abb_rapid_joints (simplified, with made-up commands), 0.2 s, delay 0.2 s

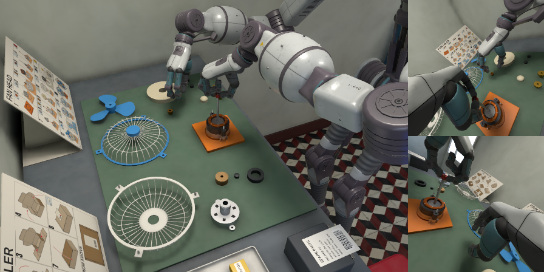R joints 18 33 0 106 63 -69 -34, 626 -297 104, 14 15 -98, 71 67 21, 40, tips 21 28 153, 33 88 155, 9 88 155. L joints 84 27 -94 117 37 -70 67, 555 -123 170, 0 -1 -100, -86 52 0, 2, tips 25 -42 133, 27 -73 135, 9 -55 79. Torso joints 549. Base. Camera 943 701 844, -28 -68 -68, -92 40 -2
T_ROB_R: MoveAbsJ [18.4,33.4,-0.2,106.4,62.6,-69.2,-33.6], v10, fine, tool0;
T_ROB_R: g_MoveTo 40.0;
T_ROB_R: Set_thumb [21.4,27.8,153.2];
T_ROB_R: Set_index [33.4,87.9,154.8];
T_ROB_R: Set_middle [9.0,88.4,154.6];
T_ROB_L: MoveAbsJ [83.8,27.1,-93.6,117.1,37.1,-69.5,67.0], v10, fine, tool0;
T_ROB_L: g_MoveTo 1.7;
T_ROB_L: Set_thumb [24.6,-41.8,133.1];
T_ROB_L: Set_index [27.4,-72.5,135.0];
T_ROB_L: Set_middle [9.0,-55.3,78.6];
Set_torso [549.2];
Set_base [0.0,0.0,0.0];

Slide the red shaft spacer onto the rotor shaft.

T_ROB_R: MoveAbsJ [18.3,33.3,-0.3,106.4,62.6,-69.2,-33.7], v10, fine, tool0;
T_ROB_R: g_MoveTo 40.3;
T_ROB_R: Set_thumb [21.7,27.4,153.3];
T_ROB_R: Set_index [33.4,88.2,154.8];
T_ROB_R: Set_middle [8.9,87.9,154.3];
T_ROB_L: MoveAbsJ [81.9,26.8,-95.4,115.4,34.3,-67.5,67.6], v150, fine, tool0;
T_ROB_L: g_MoveTo 0.0;
T_ROB_L: Set_thumb [25.2,-45.9,130.7];
T_ROB_L: Set_index [27.9,-68.1,133.3];
T_ROB_L: Set_middle [9.0,-55.3,78.5];
Set_base [0.0,0.1,0.0];
